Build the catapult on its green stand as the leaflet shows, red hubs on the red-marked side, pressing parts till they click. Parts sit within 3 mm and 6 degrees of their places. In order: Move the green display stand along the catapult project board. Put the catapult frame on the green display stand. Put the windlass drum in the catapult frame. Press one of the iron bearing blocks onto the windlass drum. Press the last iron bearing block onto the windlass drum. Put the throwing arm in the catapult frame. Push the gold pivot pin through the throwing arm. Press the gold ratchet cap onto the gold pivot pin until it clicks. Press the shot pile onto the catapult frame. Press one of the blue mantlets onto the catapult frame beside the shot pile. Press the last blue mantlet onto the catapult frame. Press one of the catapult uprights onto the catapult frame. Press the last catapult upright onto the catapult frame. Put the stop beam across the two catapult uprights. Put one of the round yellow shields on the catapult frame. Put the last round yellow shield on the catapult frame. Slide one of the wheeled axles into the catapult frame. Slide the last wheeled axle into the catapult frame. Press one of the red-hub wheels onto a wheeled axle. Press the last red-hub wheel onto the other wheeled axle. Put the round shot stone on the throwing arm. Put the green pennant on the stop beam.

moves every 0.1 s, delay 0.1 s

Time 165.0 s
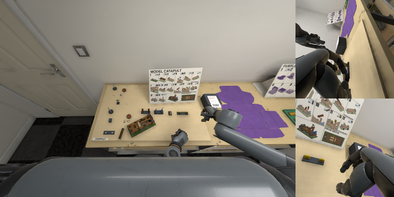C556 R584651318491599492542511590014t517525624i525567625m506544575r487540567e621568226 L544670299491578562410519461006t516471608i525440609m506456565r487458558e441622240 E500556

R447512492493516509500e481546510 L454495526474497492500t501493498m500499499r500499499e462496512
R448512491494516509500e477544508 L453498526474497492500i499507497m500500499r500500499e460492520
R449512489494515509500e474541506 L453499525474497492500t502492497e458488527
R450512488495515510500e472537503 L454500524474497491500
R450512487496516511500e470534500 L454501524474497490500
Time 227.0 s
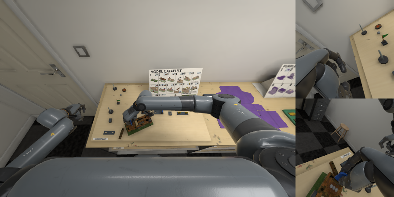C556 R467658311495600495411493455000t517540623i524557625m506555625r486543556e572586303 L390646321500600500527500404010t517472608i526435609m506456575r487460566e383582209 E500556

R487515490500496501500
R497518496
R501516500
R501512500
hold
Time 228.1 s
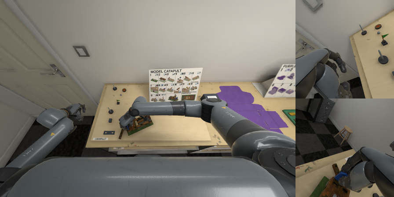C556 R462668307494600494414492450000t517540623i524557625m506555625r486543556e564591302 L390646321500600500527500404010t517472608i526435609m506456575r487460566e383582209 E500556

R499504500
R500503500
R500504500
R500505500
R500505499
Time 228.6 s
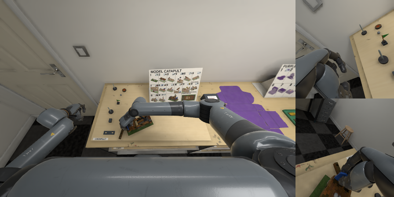C556 R461670307495600494414493450000t517540623i524557625m506555625r486543556e562592302 L390646321500600500527500404010t517472608i526435609m506456575r487460566e383582209 E500556

R501505500
hold
hold
R500501500
R500498500
R500497500
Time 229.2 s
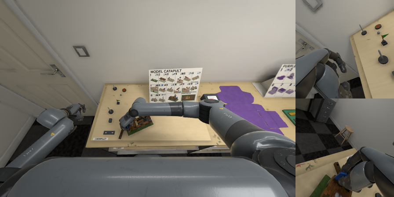C556 R461671307495600494414493450000t517540623i524556625m506555625r486543556e562592301 L390646321500600500527500404010t517472608i526435609m506456575r487460566e383582209 E500556

hold
hold
hold
R500501500
R500502500t502514495i499492497m500493497
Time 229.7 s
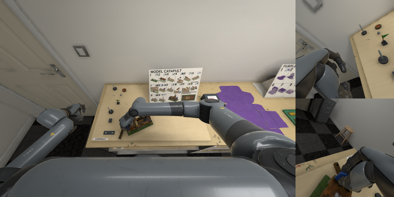C556 R461670307495600494414493450000t517540623i524556625m506555625r486543556e562592301 L390646321500600500527500404010t517472608i526435609m506456575r487460566e383582209 E500556

Rt501505499i500497499m500497499
Rt500499500i500501500m500501500
Rt500499500
Rt500499500i500502500m500502500
Rt500498500i500502500m500502500
Rt500497500i500504500m500504500
Ri500503500
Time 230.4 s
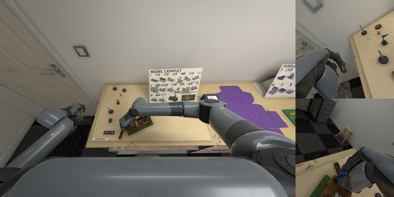C556 R461670307495600494414493450005t517536624i525559625m506558625r486543556e562592301 L390646321500600500527500404010t517472608i526435609m506456575r487460566e383582209 E500556

Rt500498500i500501500r500498504
Ri500499500r500499505
Rr500499505
Rr500499506
Rr500499505
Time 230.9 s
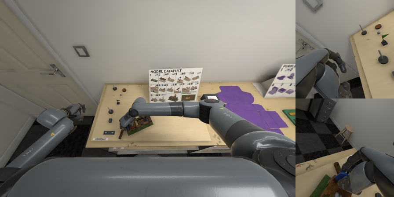C556 R462671307495600494414493450010t517534624i525561625m506560625r487542561e562592301 L390646321500600500527500404010t517472608i526435609m506456575r487460566e383582209 E500556

Rt500499500r500499504
hold
R500499500
R500490500r500500501e504494505
R501479501t500498500i500502500m500502500e508489507
R507471504500502500500e516486506
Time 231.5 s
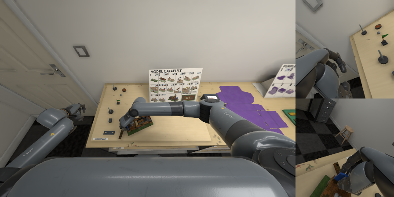C556 R461668307495600494414493450011t517533624i525560625m506560625r487540566e563591302 L390646321500600500527500404010t517472608i526435609m506456575r487460566e383582209 E500556

R516468509500505500500
R530479517501507499500
R542492523501509499500
R547499527500511499500
R547500527500511499500
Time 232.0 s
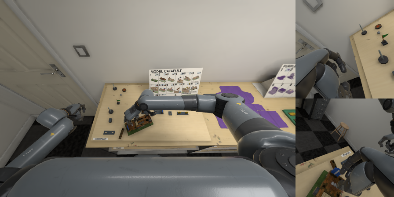C556 R474656315495600496409494459014t517531624i525562625m506562625r487540567e577584303 L390646321500600500527500404010t517472608i526435609m506456575r487460566e383582209 E500556

R546500527500511498500
R546501527500511498500
R545500527500510498500e525486489
R546500527500510498500e522485490
R546499528501511499500e520487489
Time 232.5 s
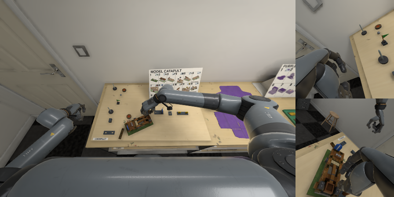C556 R499657330497600497402497479014t517531624i525562625m506562625r487540567e594578296 L390646321500600500527500404010t517472608i526435609m506456575r487460566e383582209 E500556

R546501527501511499500
R544506526500510498500
R539514522500509498500
R524522514500506499500
R509528506
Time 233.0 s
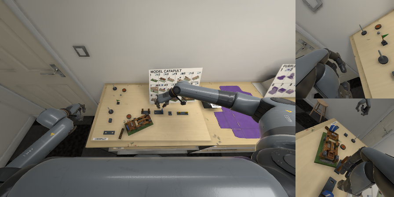C556 R523659344500600498400500498014t517531624i525562625m506562625r487540567e602574290 L390646321500600500527500404010t517472608i526435609m506456575r487460566e383582209 E500556

R501526501
R499519500
R499510500
hold
R500500499
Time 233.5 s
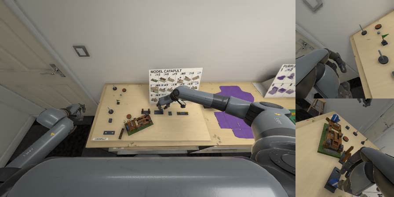C556 R525671346500600498400500500014t517531624i525562625m506562625r487540567e599580290 L390646321500600500527500404010t517472608i526435609m506456575r487460566e383582209 E500556

hold
R500501500
R500508500
R500516500
R500518500e493506503
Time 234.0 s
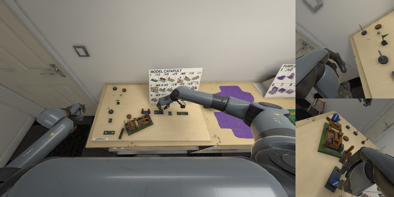C556 R525672346500600498400500500014t517531624i525562625m506562625r487540567e598581290 L390646321500600500527500404010t517472608i526435609m506456575r487460566e383582209 E500556

R501515500
R500511500
R500508500
R500504500
hold
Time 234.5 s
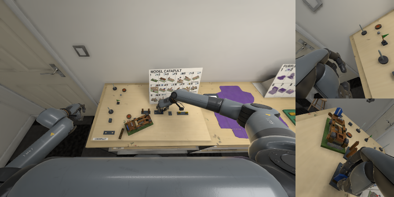C556 R525680346500600498400500500014t517531624i525562625m506562625r487540567e595584291 L390646321500600500527500404010t517472608i526435609m506456575r487460566e383582209 E500556

hold
Rt500507500i499494500m500494500
hold
Rt500506500i499494500m500494500
Rt500506499i499494499m500494499
R500498500i500497499m500497499
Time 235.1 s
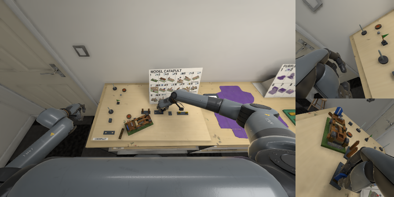C556 R525680346500600498400500500003t517537624i524557625m506557625r487540567e595584291 L390646321500600500527500404010t517472608i526435609m506456575r487460566e383582209 E500556

R500495500t502512496i500495498m500495497r500500498
R500490500t503519492i499492496m500493495r500500497
R500485500t503520491i499490496m500492495
R500487500t502519492i499489496m500491496r500500497
R500494500r500500497
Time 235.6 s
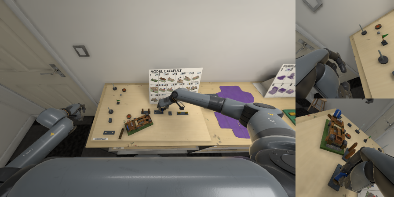C556 R525676345500600498400500500000t517540623i524556625m506555624r487540564e597582290 L390646321500600500527500404010t517472608i526435609m506456575r487460566e383582209 E500556

Rr500500497
Rr500500497
hold
R500493500r500501497
R500482500
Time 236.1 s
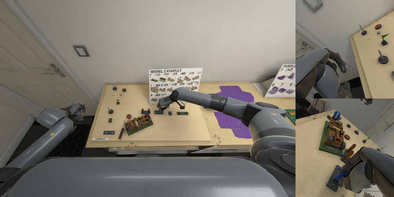C556 R525674346500600498400500500000t516540623i524556625m506555625r487541560e597581290 L390646321500600500527500404010t517472608i526435609m506456575r487460566e383582209 E500556

R497471498500499500500
R491462495500497500500r500501498
R479466490500495501500
R463480484499492501500e493495510
R452492479499490501500e483504515
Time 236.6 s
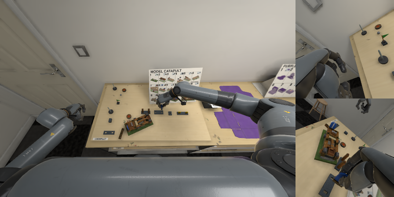C556 R521659344499600499400499496000t516540623i524556625m506555625r487542556e601575291 L390646321500600500527500404010t517472608i526435609m506456575r487460566e383582209 E500556

R448497478499490502500e478510515
R448500477499490502500e475511515
R449500477499490502500
R450500477499490502500
R449500478499490502500
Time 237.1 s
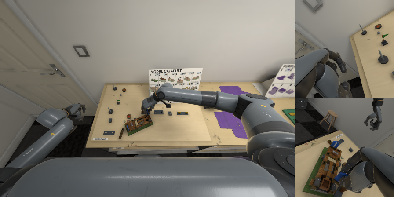C556 R493657331497600496403496477000t516540623i524556625m506555625r486542556e589579299 L390646321500600500527500404010t517472608i526435609m506456575r487460566e383582209 E500556

R449500478499490502500
R449500477499490502500
R452502479500491502500e461507510
R458506482500492501500
R471511487500495501500
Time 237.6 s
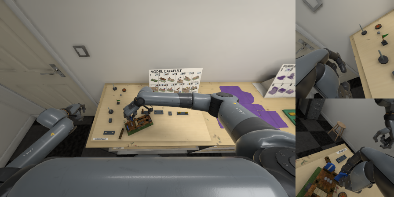C556 R466658319495600494409493459000t516540623i524556625m506555625r486542556e568585305 L390646321500600500527500404010t517472608i526435609m506456575r487460566e383582209 E500556

R487518493500498501500
R498519498
R502516500
R501510500
R500505500
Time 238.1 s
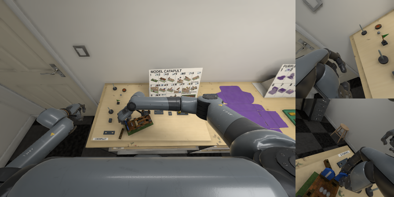C556 R458666315494600493411492455000t516540623i524556625m506555625r486542556e559590304 L390646321500600500527500404010t517472608i526435609m506456575r487460566e383582209 E500556

R500501500500500500500
hold
hold
R500501500
R500503500500499501500
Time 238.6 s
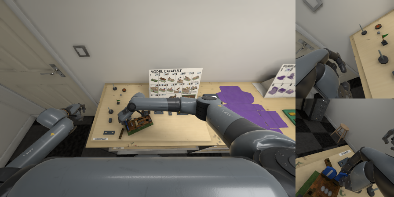C556 R458667315494600493411492455000t516540623i524556625m506555625r486542556e559590303 L390646321500600500527500404010t517472608i526435609m506456575r487460566e383582209 E500556

R500504500
R500504500
R500504500
R500505500
R500505500
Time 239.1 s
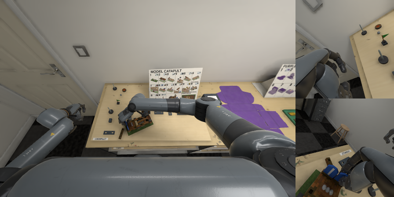C556 R458669315493600493412491454000t516540623i524556625m506555625r486542556e558591303 L390646321500600500527500404010t517472608i526435609m506456575r487460566e383582209 E500556

R500505500
hold
hold
R500501500t503518493i499488495r500501500
R500498500
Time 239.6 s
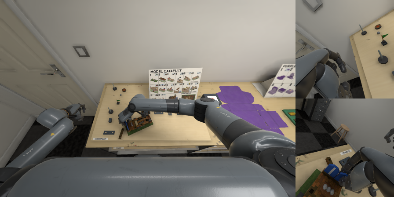C556 R458670315493600493412491454000t516540623i524556625m506555624r486542556e557592303 L390646321500600500527500404010t517472608i526435609m506456575r487460566e383582209 E500556

R500497500
hold
hold
R500499500
hold
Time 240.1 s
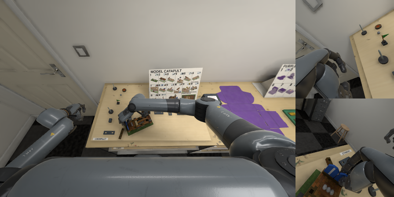C556 R458670315493600493412491454000t517539623i524555625m506555625r486543556e558592303 L390646321500600500527500404010t517472608i526435609m506456575r487460566e383582209 E500556

hold
R500501500
R500502500t502514495i499491497m500493497
Rt501505499i500497499m500498499
Rt500499500i500501500m500501500
Rt500499500i500501500m500501500
Rt500498500i500502500m500502500
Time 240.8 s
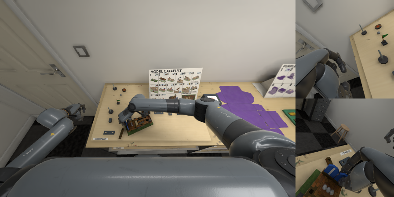C556 R458670315493600493412491454002t517537624i524557625m506556625r486543556e557592303 L390646321500600500527500404010t517472608i526435609m506456575r487460566e383582209 E500556

Rt500498500i500502500m500502500
Rt500497500i500503500m500503500
hold
Rr500499504
Rr500499505
Rr500499505
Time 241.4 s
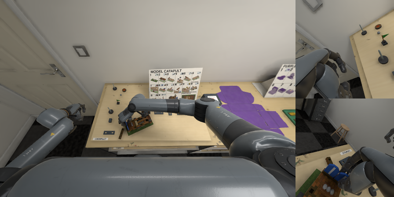C556 R458670315493600493412491454009t516534624i525560625m506560625r486543557e557592302 L390646321500600500527500404010t517472608i526435609m506456575r487460566e383582209 E500556

Rr500499505
Rr500499505
Rr500499504
hold
R500498500r500499501
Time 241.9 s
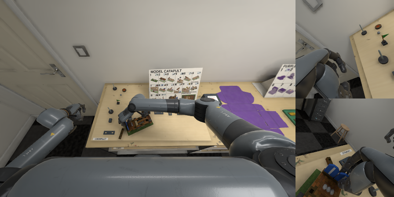C556 R458670315493600493412491454009t516534624i525560625m506560625r487541565e557592302 L390646321500600500527500404010t517472608i526435609m506456575r487460566e383582209 E500556

R500491500
R500482500
R501472500e509487508
R501466500e510484510
R500468499
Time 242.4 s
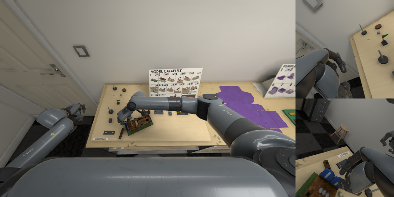C556 R458663315493600493412491454009t516534624i525560625m506560625r487540566e560589304 L390646321500600500527500404010t517472608i526435609m506456575r487460566e383582209 E500556

R500474499
R500485500
R500495500
hold
hold
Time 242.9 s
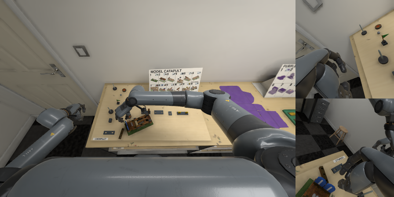C556 R458651315493600493412491454009t516534624i525560625m506560625r487540566e563584307 L390646321500600500527500404010t517472608i526435609m506456575r487460566e383582209 E500556

hold
Rt500495501i501507501m500497497
Rt500481503i502521503m500487485
Rt500465501i503535501m500483467
Rt500461497i503536497m500490460
Rt500471496i502524496m500499468
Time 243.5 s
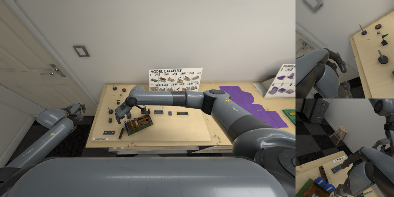C556 R458651315493600493412491454040t516509626i527588628m506543599r487540566e563584307 L390646321500600500527500404010t517472608i526435609m506456575r487460566e383582209 E500556

Rm500501483
Rm500500494
hold
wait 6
R506502505500504500500t500507501i499495501
R514504510500508499500t501513501i499489501
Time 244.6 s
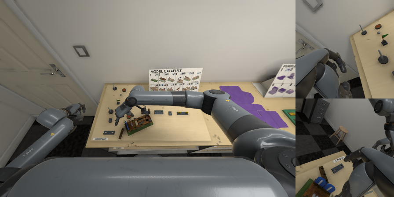C556 R458651315493600493412491454070t516488622i529605624m506544575r487540566e563584307 L390646321500600500527500404010t517472608i526435609m506456575r487460566e383582209 E500556

R521506515501512499500t500516501i498485501
R525507519501514499500t500514500i499488500
R529507522501516499500t500513500i499488500
R531508523501518499500t500513500i499489500
R532509524501519499500t500513500i499488500
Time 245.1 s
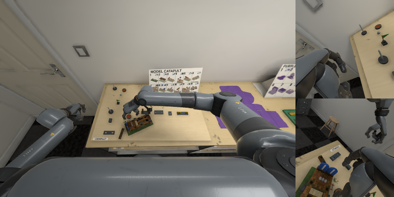C556 R469655324494600496403493476041t517508623i527587625m506544575r487540566e574584304 L390646321500600500527500404010t517472608i526435609m506456575r487460566e383582209 E500556

R533510525501519498500t500510500i499488500
R533509524501518498500t500507500i499488500
R532509524501518498500t500506500i499495500e518500489
R529509523501517498500t500506500i500494500
R526509520500516499500t500501500i499494499m500500499
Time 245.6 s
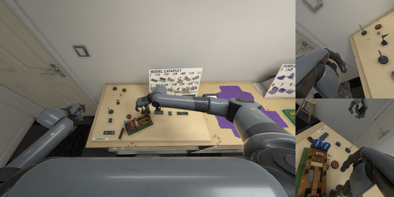C556 R487660338497600499401497511018t517522623i526569625m506544575r487540566e587584297 L390646321500600500527500404010t517472608i526435609m506456575r487460566e383582209 E500556

R522509517500513499500i500497500
R517509512501509499500t500501500i500498500
R510510508501506499500t501509498i500492498m500500499r500500499
R506511504500503499500t500502500i500501500m500500501r500500501
R502507502t500501500m500500501r500500501
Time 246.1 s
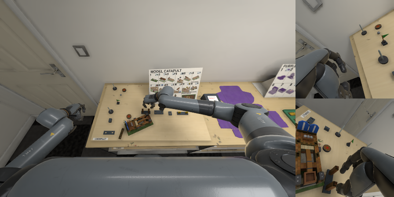C556 R498665346499600500405499532010t517526623i525563625m506544574r487540566e590587292 L390646321500600500527500404010t517472608i526435609m506456575r487460566e383582209 E500556

hold
hold
hold
hold
R500509500500501500500
R500518501499502501500
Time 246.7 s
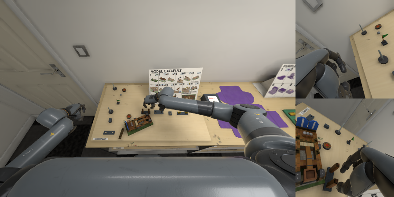C556 R498667346499600500405499533011t517528623i525566625m506544575r487540567e590587292 L390646321500600500527500404010t517472608i526435609m506456575r487460566e383582209 E500556

R500520501
R500516501
R500512500
R501509499
R500505499
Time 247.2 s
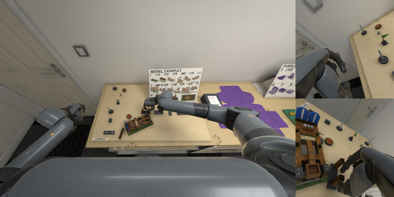C556 R498676347498600499406499534011t517528623i525566625m506544575r487540567e587591292 L390646321500600500527500404010t517472608i526435609m506456575r487460566e383582209 E500556

hold
hold
R500500500t500502500i500497500
Rt500504500i500495500
Ri500495500
Rt500503501i500495500
